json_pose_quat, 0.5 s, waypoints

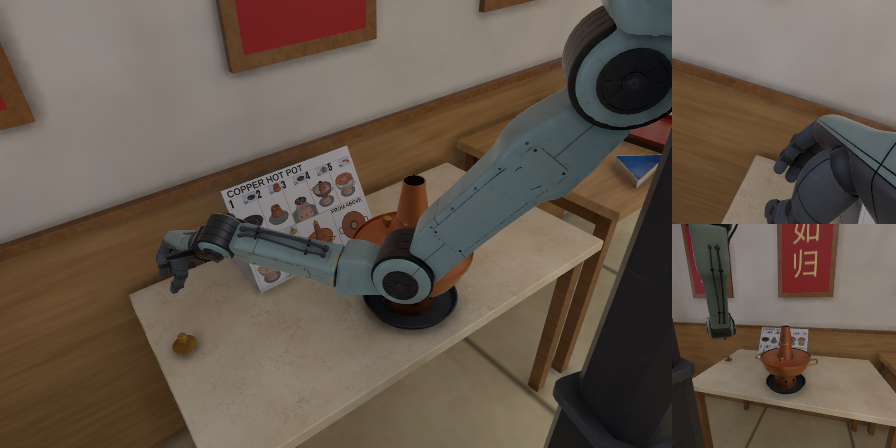R 555 597 224, 13 39 -91, 97 16 20, 34, tips 20 30 149, 31 83 150, 8 83 150, -13 48 80. Base. Camera -330 457 911, 79 -22 -57, -31 -95 -6
{"arm": {"position": [0.555, 0.597, 0.224], "rotation": [0.076, -0.617, -0.759, -0.195], "gripper": 0.034, "thumb": [0.020, 0.030, 0.149], "index": [0.031, 0.083, 0.150], "middle": [0.008, 0.083, 0.150], "ring": [-0.013, 0.048, 0.080]}, "base": [0.000, 0.000, 0.000]}

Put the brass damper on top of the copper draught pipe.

{"arm": {"position": [0.556, 0.615, 0.194], "rotation": [0.075, -0.617, -0.758, -0.198], "middle": [0.008, 0.082, 0.150]}}
